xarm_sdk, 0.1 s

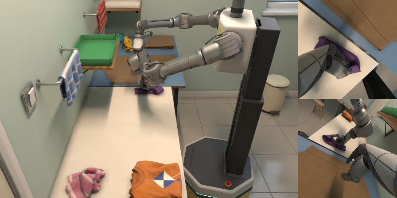R 657 -231 144, 0 1 -100, -8 100 1, 22, tips 14 24 134, 16 78 136, 7 47 80, -11 43 72. L 498 -37 44, -90 2 -43, -43 1 90, 0, tips 17 -41 134, 18 -58 134, 7 -49 68, -12 -47 60. Base. Camera 167 1436 984, 20 -80 -57, -97 -24 -1
right.set_servo_cartesian([657.3, -230.6, 143.7, 179.6, 0.2, -175.7])
right.set_gripper_position(182)
right.move_thumb(14.2, 24.1, 134.1)
right.move_index(16.0, 77.7, 135.6)
right.move_middle(7.1, 47.3, 79.8)
right.move_ring(-10.8, 43.3, 71.6)
left.set_servo_cartesian([498.4, -36.7, 43.5, 115.7, 0.1, -91.0])
left.set_gripper_position(0)
left.move_thumb(17.0, -41.0, 134.0)
left.move_index(17.8, -58.0, 134.1)
left.move_middle(6.7, -48.7, 67.6)
left.move_ring(-11.6, -46.9, 60.1)
base.move(0.0, 0.0, 0.0)

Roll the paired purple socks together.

right.set_servo_cartesian([657.2, -230.7, 143.6, 179.7, 0.2, -175.7])
right.set_gripper_position(180)
right.move_thumb(14.4, 23.4, 134.1)
right.move_index(15.8, 77.9, 135.6)
right.move_middle(7.0, 47.3, 79.1)
right.move_ring(-10.8, 43.7, 70.9)
left.set_servo_cartesian([502.8, -36.3, 40.4, 119.9, -0.3, -89.5])
left.set_gripper_position(5)
left.move_thumb(18.0, -49.0, 131.0)
left.move_index(18.8, -52.9, 132.1)
left.move_middle(6.7, -48.7, 69.6)
left.move_ring(-10.6, -45.9, 62.1)
base.move(0.1, 0.0, 0.0)
